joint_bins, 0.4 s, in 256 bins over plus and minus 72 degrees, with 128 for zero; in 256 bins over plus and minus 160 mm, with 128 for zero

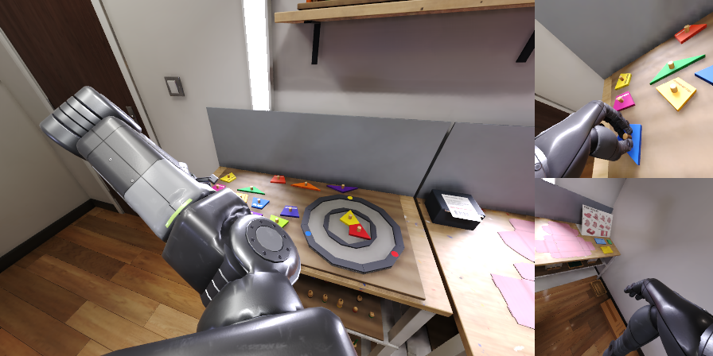R joints 19 128 27 91 125 -90 17, 313 -386 552, 0 0 -100, 100 0 0, 96, tips 15 -12 123, 21 106 124, 4 106 125, -13 107 122, -28 104 102. L joints 61 140 -128 92 59 1 69, -123 733 40, 0 0 -100, -24 -97 0, 6, tips 15 -36 125, 24 -56 126, 7 -57 126, -10 -40 66, -21 -39 59. Torso joints 276. Base. Head 79 36. Camera 30 87 582, 12 80 -59, 98 -19 -5

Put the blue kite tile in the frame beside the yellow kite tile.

128 128 128 128 128 128 128 255 128 128 128 128 128 128 128 128 128 128 128 128 128 128 128 122 128 130 130 130 130 130 1 128 127 128 128 128 127 128 127 128 128 128 126 128 128 127 128 128 128 128 128 128
